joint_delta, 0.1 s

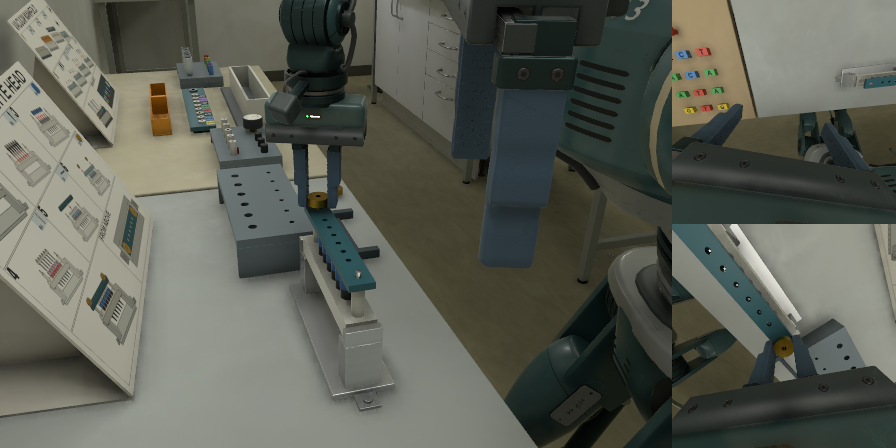R joints 130 12 -131 108 -55 55 163, 396 -48 146, 0 0 -100, 100 -6 0, 24. L joints 19 119 11 121 131 -100 33, 272 351 342, 0 0 -100, 0 -100 0, 110. Torso joints 409. Base. Camera 325 633 458, 7 -89 -46, -100 -7 0

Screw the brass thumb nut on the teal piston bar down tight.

R500500501497501502498515
